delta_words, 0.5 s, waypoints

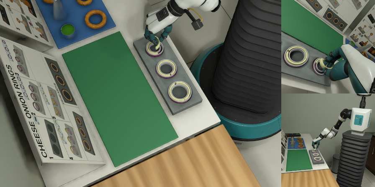R 66 1192 756, 0 100 0, -95 0 -31, 3, tips 15 36 124, 24 54 125, 6 55 125, -10 42 56, -22 42 51. Base. Camera 2065, 1 91 42, 100 -1 0

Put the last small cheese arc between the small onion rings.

R right 11 down 13 away 1 cw 1 close 3t501510497i499495498m500495498r500500501l501500500 B500500500
